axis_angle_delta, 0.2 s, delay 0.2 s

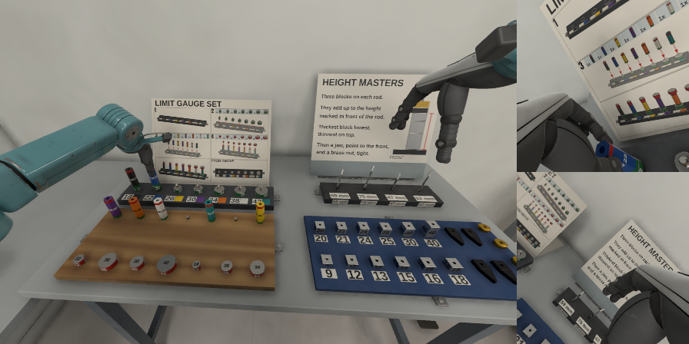R 480 -291 303, 0 0 -100, 100 0 0, 96, tips 15 -12 123, 21 106 124, 4 106 125. L 715 310 86, 0 0 -100, -91 -42 0, 6, tips 15 -32 124, 18 -61 125, 7 -45 63. Base. Camera 174 -4 463, 81 -4 -59, -5 -100 0

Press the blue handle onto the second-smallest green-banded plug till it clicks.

right position: 0.0 0.0 0.0
left position: 0.0 0.0 -0.6; gripper: 0.0; thumb: 0.4 -1.6 -0.5; index: 0.0 1.4 -0.5; middle: 0.0 0.0 0.0
base: 0.0 0.0 0.0
